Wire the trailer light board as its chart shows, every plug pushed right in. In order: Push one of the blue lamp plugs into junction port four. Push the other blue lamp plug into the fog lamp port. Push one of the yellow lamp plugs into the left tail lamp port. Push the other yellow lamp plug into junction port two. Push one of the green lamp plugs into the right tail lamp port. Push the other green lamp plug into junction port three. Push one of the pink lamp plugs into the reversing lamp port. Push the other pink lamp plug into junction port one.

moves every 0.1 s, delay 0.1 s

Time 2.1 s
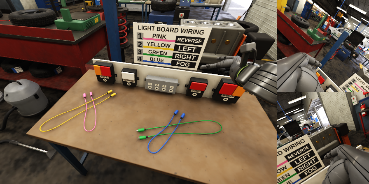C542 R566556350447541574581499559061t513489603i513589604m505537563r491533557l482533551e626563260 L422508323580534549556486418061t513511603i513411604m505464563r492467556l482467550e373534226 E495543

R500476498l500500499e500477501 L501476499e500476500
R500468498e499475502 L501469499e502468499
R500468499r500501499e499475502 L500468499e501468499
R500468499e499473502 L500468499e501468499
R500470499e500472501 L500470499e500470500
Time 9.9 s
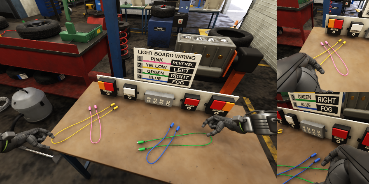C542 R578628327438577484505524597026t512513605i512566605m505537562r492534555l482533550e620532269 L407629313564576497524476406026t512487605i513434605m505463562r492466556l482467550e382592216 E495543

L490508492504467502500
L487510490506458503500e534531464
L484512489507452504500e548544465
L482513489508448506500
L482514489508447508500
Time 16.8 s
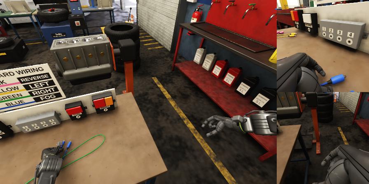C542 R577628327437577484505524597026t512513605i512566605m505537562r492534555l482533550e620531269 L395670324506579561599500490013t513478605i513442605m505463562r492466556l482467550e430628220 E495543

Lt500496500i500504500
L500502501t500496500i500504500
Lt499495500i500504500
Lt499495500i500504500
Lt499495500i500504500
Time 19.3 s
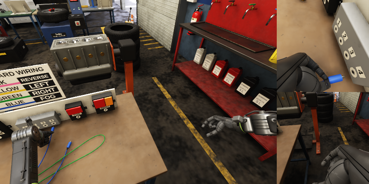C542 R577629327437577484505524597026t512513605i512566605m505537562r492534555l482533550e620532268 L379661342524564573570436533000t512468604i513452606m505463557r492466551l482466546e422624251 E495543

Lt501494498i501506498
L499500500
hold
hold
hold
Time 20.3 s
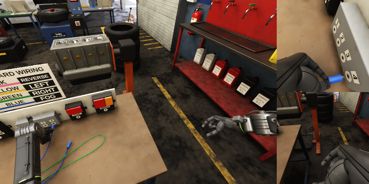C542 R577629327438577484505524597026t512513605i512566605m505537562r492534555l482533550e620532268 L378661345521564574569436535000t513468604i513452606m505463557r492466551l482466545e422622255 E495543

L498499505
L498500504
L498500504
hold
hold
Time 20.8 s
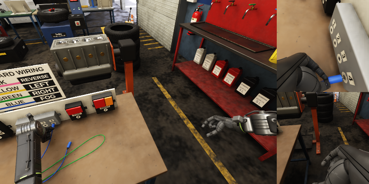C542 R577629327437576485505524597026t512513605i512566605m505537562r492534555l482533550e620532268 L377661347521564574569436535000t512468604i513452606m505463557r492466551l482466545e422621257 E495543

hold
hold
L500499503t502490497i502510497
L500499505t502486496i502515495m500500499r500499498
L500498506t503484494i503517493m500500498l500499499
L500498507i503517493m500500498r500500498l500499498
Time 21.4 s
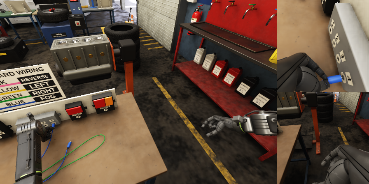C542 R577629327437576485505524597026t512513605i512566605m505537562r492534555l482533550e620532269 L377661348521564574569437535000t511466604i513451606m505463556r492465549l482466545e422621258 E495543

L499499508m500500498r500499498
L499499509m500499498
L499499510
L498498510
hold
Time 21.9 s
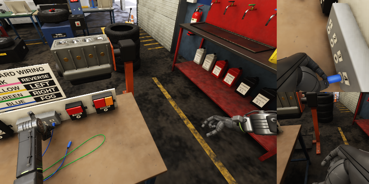C542 R577628327437576485505524597026t512513605i512566605m505537562r492534555l482533550e619532269 L377661351521564574569437536000t511465604i513451606m505462553r492464548l482465543e421620261 E495543

L499499506
hold
hold
hold
L501499503t504489496i503515494
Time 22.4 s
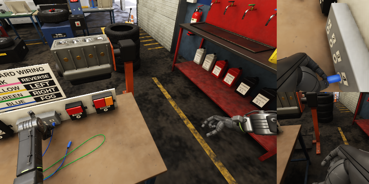C542 R577628327437576485505524597026t512513605i512566605m505537562r492534555l482533550e619532270 L377661351521564574569437536000t510465604i513450606m505462553r492464548l482465543e421620261 E495543

L502499499t503502500i501503498m500500502r500500501l500500501
L502499498t502517501i500489499m500501505r500502505l501502505
L502499497t502522501i500485500m500501505r500502507l500501504
L501498495t501520500i500484499
L500497493t500510500i499491500m500500505r500500503l500500501
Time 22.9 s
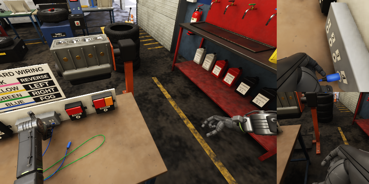C542 R578629327438576484505524597026t512513605i512566605m505537562r492534555l482533550e620532268 L377661349521564574569437535022t513484605i513436605m505463558r492466554l482466547e422621258 E495543

L497492490i500498500l500500501
L495487488i500501500m500500503r500500501l500500501
L493479481500502501500l500500501e491503485
L494472475499505503500l501501502
L502470467498510508500
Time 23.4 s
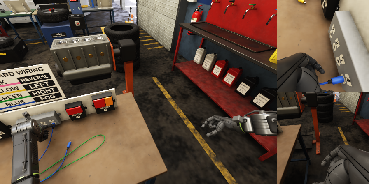C542 R577629327437576484505524597026t512513605i512566605m505537562r492534555l482533550e620531268 L376655344521564574570437534026t513488605i513434605m505463562r492466555l482467549e420622253 E495543

L514473461497515513500
L529482456496520519500
L542492453495523524500
L551500451496524528500e511509427
L556505452497524531500
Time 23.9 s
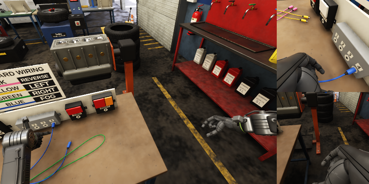C542 R577628327437576484505524597026t512513605i512566605m505537562r492534555l482533550e620531268 L386649327520574565590460517026t513488605i513434605m505463562r492466556l482468550e422626232 E495543

L553510458499522530500
L546515467501519527500
L534521481501514522500
L523525494502510516500
L513524502501506510500
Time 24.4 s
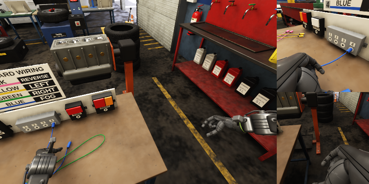C542 R577628327437576484505524597026t512513605i512566605m505537562r492534555l482533550e619531269 L402655316508579561600495495026t513488605i513434605m505463562r492466556l482468550e428626213 E495543

L506519504501504506500
L502512503
hold
hold
hold
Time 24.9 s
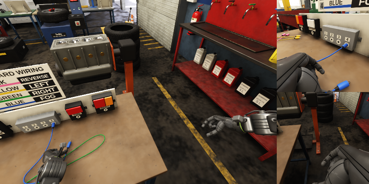C542 R577628327437576484505524597026t512513605i512566605m505537562r492534555l482533550e619531269 L404660317506579561600500491026t513488605i513434605m505463562r492466556l482468550e430627212 E495543

L500500499
hold
L500501500t500497500i500502500
L500506503500498500500t500495500i500505500e501501506
L501513507499496500500t500495500e505503512
L503520510499495500500t500495500i500504500e503504517
L503524513499494500500t500495500i500504500e500504520
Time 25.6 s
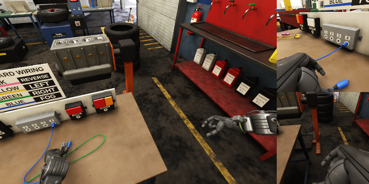C542 R577628327437576484505524597026t512513605i512566605m505537562r492534555l482533550e619531269 L404664319504579561600500494019t513482605i513439605m505463562r492466556l482468550e431628215 E495543

L502522513t500495500i500504500e499503519
L501518511500497500500t500495500i500504500e500502517
L500513507t500495499i500504500
L500508505500499500500t500495499i500504500
Lt500496500i500504500
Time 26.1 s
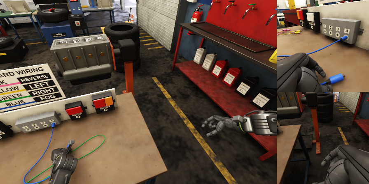C542 R577629327437576484505524597026t512513605i512566605m505537562r492534555l482533550e619532269 L405671323501579561600500498008t513475604i513445605m505463562r492466556l482468550e431629221 E495543

Li500504500
Lt500497500i500504500
Lt499496500i500504500
Lt499496500i500504500
L499501499t499496500i500504500
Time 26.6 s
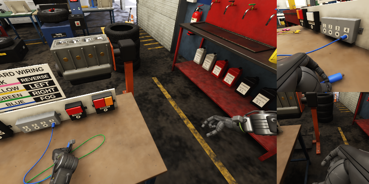C542 R577629327437576484505524597026t512513605i512566605m505537562r492534555l482533550e619532269 L405671324501580561600500499001t514471605i513451605m505463562r492466556l482468550e431629222 E495543

Lt499495500i501505500
Lt499497500i500502500
Lt499495498i501505498m500500499r500500499l500500499
L499498500t499494498m500500497r500500497l500500498
L499493500500500499500t499492498i501507498
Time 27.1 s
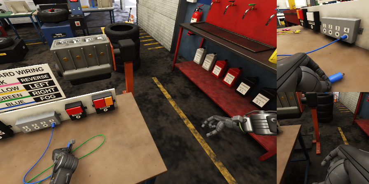C542 R577629327437576484505524597026t512513605i512566605m505537562r492534555l482533550e619532269 L405671324501580561600500499000t514469605i514453605m505463562r492466555l482468550e431629222 E495543

L501484503500499495500t499492498m500500497l500500498
L503475507499498489500t500494498m500500497r500500498
L506469514499496480500t500494498l500499498
L510468521499493471500e498502530
L513472527500490464500i501506498r500499499e494500539
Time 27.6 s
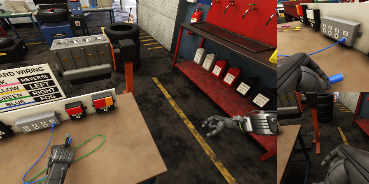C542 R577629327437576485505524597026t512513605i512566605m505537562r492534555l482533550e619532269 L407662328512579560598482503000t513469605i513453606m506463557r492466552l482467546e431629226 E495543

L515478531501487460500e494498544
L514485534503484460500e494496545
L513491536504481463500e490493542
L508500537504480470500e491492539
L503508537503481477500t500493498e496492537
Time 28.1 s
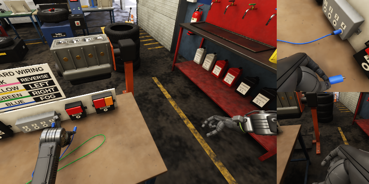C542 R577628327437577484505524597026t512513605i512566605m505537562r492534555l482533550e619531268 L413656340534565567577440519000t513469605i513453606m506463557r492465551l482466546e429628239 E495543

L497514534503485485500i501507498
L493516530502490491500
L493513522501494495500t501493498
L494509515
L496505508
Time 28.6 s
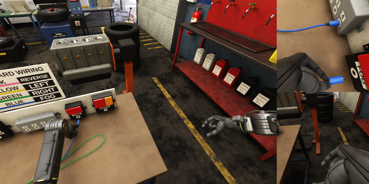C542 R577628327437576484505524597026t512513605i512566605m505537562r492534555l482533550e619531268 L412661353534557575560426529000t512469605i513453606m506463557r492465551l482466546e429625253 E495543

hold
hold
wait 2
L499498501500498500500
L498498503499496499500e496496507
L498497505498494499500
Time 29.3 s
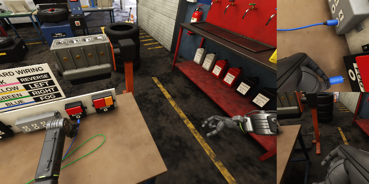C542 R577628327437576484505524597026t512513605i512566605m505537562r492534555l482533550e619531268 L411662354533557575560426530000t512469605i513453606m506463557r492465551l482466546e429624255 E495543

L497497505497494499500e492493510
L497498505e493494510
L497499505
L497499505
L497499505
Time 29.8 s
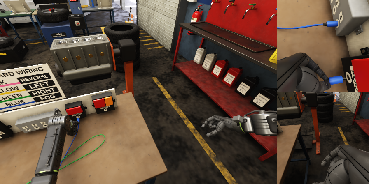C542 R577628327437576484505524597026t512513605i512566605m505537562r492534555l482533550e620531268 L410661357529559575557426536000t512469605i513453606m506463557r492465551l482466546e427622258 E495543

L497499504
L498499504
L498499502500499500500
hold
hold
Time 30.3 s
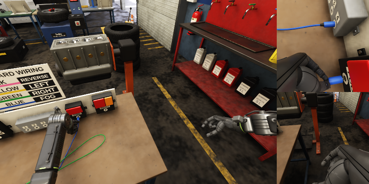C542 R577628327437576485505524597026t512513605i512566605m505537562r492534555l482533550e619531268 L409661359528559575557426536000t511468605i513453606m506463557r492465551l482466546e427622260 E495543

hold
L499499503t502492497i502508497
L499499505t502487496i502513495m500500499r499500499l500499499
L499499507t503484494i503517493m500500498r499500498l500499498
L499499507t503484494
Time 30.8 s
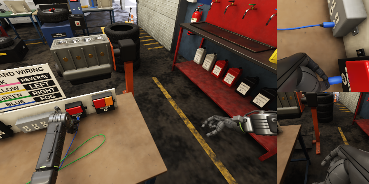C542 R577628327437576485505524597026t512513605i512566605m505537562r492534555l482533550e619531269 L409661360528559575557427537000t510467604i513453606m506463556r491465550l482466545e427621261 E495543

L499499508m500500498r500499498l500499498
L499498509m500500498r500499498
L498498510
L498498510
hold
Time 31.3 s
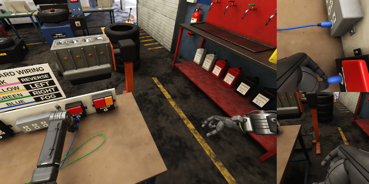C542 R577628327437576485505524597026t512513605i512566605m505537562r492534555l482533550e619532269 L409661362528560575557427537000t510466604i513452606m506463554r491464548l481465543e427620264 E495543

hold
hold
hold
L500499502i503518493m500499499
L501499499t504494498i502510496m500500501r500500501l500501501
L502499497t503510501i500495499m500501504r500500503l500501502
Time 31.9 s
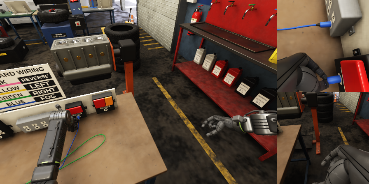C542 R577628327437576485505524597026t512513605i512566605m505537562r492534555l482533550e619531269 L409661362528560575557427537000t510466604i513451606m506462553r491464548l481465543e427620264 E495543

L502499496t503520501i500484499m500500506r500502507l500501504
L501498495t502522500i499483499m500500504l501502505
L499496493t500515500i499486500l501501504
L495491490t500506500i500495500m500501504r500500502l501501502
L491486485500501500500t500501500l500500501
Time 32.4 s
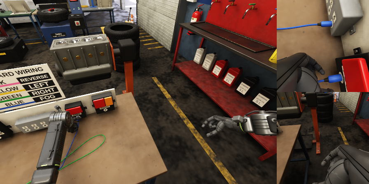C542 R577628327437576484505524597026t512513605i512566605m505537562r492534555l482533550e619531268 L409660360528559576557427536026t512487604i512433605m506463559r491466555l482467549e427621261 E495543

L486477478500504500500i500501500l500500501e482502482
L480469471501507501500e453493471
L471467463501514502500e429480459
L462470455500520503500e414466450
L453478448500526505500e418457445
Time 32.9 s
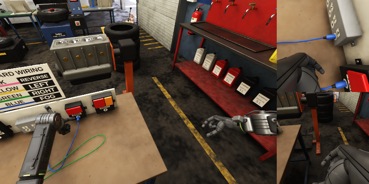C542 R577628327437576484505524597026t512513605i512566605m505537562r492534555l482533550e619531268 L402650350533559574562427531026t513487604i512434605m506464562r491466555l482467550e408618248 E495543

L446484445500529508500e431455443
L441488444500529510500
L439490444501528513500
L438490444502525516500
L438491443503522519500
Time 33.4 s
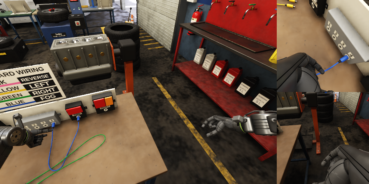C542 R578628327437576484505524597026t512513605i512566605m505537562r492534555l482533550e620531268 L381645328549564558577436505026t513487604i512434605m506464562r491466555l482467550e387601226 E495543

L439491443504519522500
L439491443506517524500
L440491443507514527500
L440492442509511529500
L443493444510507529500
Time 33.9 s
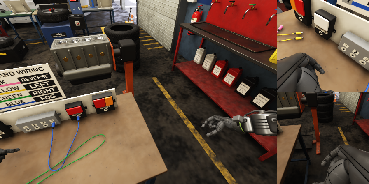C542 R578628327437576484505524597026t512513605i512566605m505537562r492534555l482533550e620531269 L357642306542575552591463480026t513487604i512434605m506464562r491466555l482467550e386592205 E495543

L448494447510505528500
L459495457508503524500
L470497467506501518500
L482498480504500511500
hold
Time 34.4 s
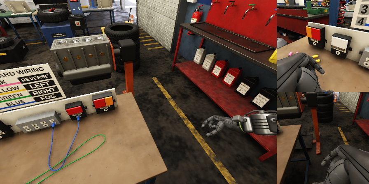C542 R578628327438577484505524597026t512513605i512566605m505537562r492534555l482533550e620532269 L339640290520579559596497471026t513487604i512434605m506464562r491466555l482467550e392592194 E495543

hold
hold
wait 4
L501500499
hold
hold
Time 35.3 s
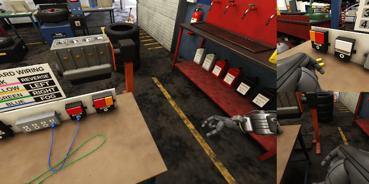C542 R578628327438577484505524597026t512513605i512566605m505537562r492534555l482533550e620531269 L337640288518578560596500472026t513487604i512434605m506464562r491466555l482467550e393593193 E495543

L501499500 B501503500
B502512500
B505525501
B507538501
B509548501
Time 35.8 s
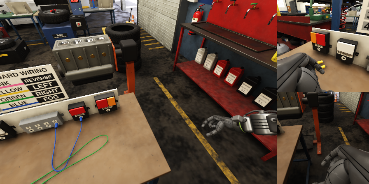C542 R576629327437576485505524597026t512513605i512566605m505537562r492534555l482533550e617531269 L336639288517578560596500472026t513487604i512434605m506464562r491466555l482467550e390593194 E495543

B511555501
L499501499 B512559502
B511559502
B511555502
B510548501
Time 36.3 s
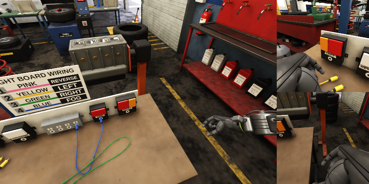C542 R578628327438577484505524597026t512513605i512566605m505537562r492534555l482533550e621531269 L338641288518578560596500472026t513487604i512434605m506464562r491466555l482467550e393593193 E495543

B507538501
B505526501
B503513501
hold
hold
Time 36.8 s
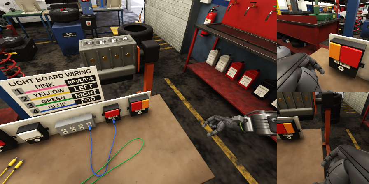C542 R579628327438577484505524597026t512513605i512566605m505537562r492534555l482533550e621532269 L338641288518578560596500472026t513487604i512434605m506464562r491466555l482467550e394593193 E495543

hold
hold
hold
hold
hold
